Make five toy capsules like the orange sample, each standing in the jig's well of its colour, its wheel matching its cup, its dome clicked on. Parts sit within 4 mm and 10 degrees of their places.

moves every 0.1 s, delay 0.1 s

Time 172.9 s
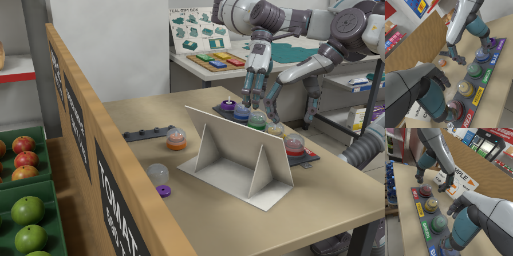C525 R555597501500600500457500410065t522515653i530601655m506600655e539551638 L572595463500599488600499490064t521484653i530400654m506400654e678542386

B494537499
B494536499
B494534500
B495532500
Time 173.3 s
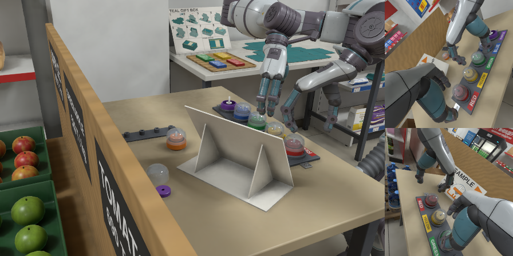C525 R565597487500600500457500410065t522515653i530601655m506600655e550551622 L582595449500599488600499490064t521484653i530400654m506400654e689542370

B496529500
B497525500
B497519500
B498513500
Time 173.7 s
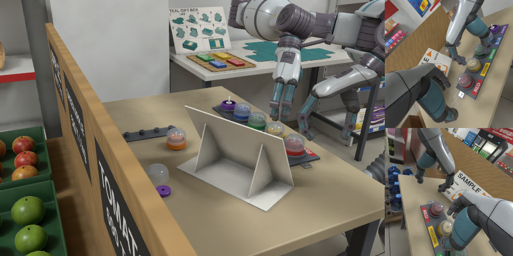C525 R571597477500600500457500410065t522515653i530601655m506600655e555551613 L588595439500599488600499490064t521484653i530400654m506400654e695542361

B499507500
hold
hold
hold
